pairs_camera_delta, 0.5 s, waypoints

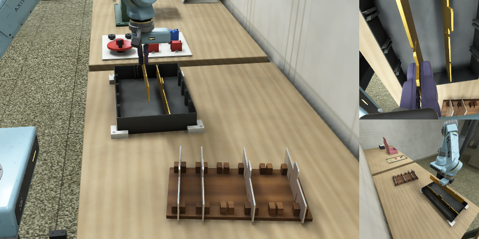R -105 -171 1280, 0 87 49, 99 -7 13, 2. Base. Camera 635, 1 -87 -49

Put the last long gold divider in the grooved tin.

position x=-18 y=+20 z=+40 rotation rx=+0.1 ry=+0.0 rz=+0.0 grip=-2 | base forward=+0 left=+0 turn_left=+0.0
